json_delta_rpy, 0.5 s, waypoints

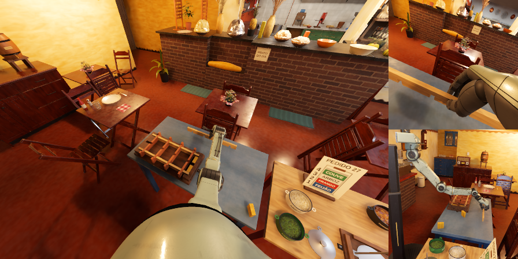R 800 -234 70, 18 25 -95, 81 -58 0, 8, tips 19 42 148, 31 70 150, 8 70 150, -14 49 73. Base. Head -7 46. Camera 111 -11 887, 69 -8 -72, -12 -99 0

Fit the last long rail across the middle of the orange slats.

{"arm": {"position": {"x": -25.5, "y": 80.3, "z": 69.6}, "rotation": {"roll": 0.2, "pitch": -0.1, "yaw": 0.3}, "grip": 0.00, "thumb": {"thumb_x": 2.2, "thumb_y": 21.8, "thumb_z": -8.3}, "index": {"index_x": -2.0, "index_y": -11.7, "index_z": -4.1}, "middle": {"middle_x": -0.7, "middle_y": -11.7, "middle_z": -5.2}, "ring": {"ring_x": -0.1, "ring_y": 1.9, "ring_z": -4.5}}}
